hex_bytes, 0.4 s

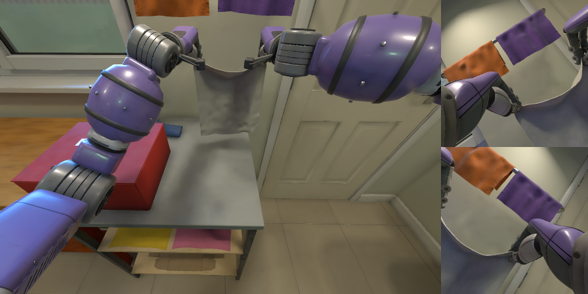R 125 142 554, 0 71 71, 0 -71 71, 0, tips 14 39 125, 20 50 125, 5 47 125, -12 47 122. L -71 141 555, 13 71 70, -12 71 -70, 0, tips 15 -44 124, 22 -52 126, 3 -46 124, -13 -47 122. Base. Head 0 42. Camera 1343, 0 67 74, 100 0 0

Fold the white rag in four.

7F67D581B800800800FFF80080080080080080080080080080080080080182D81C7FF7ED7EEFFF800800800800800800800800800800800800800800800800800
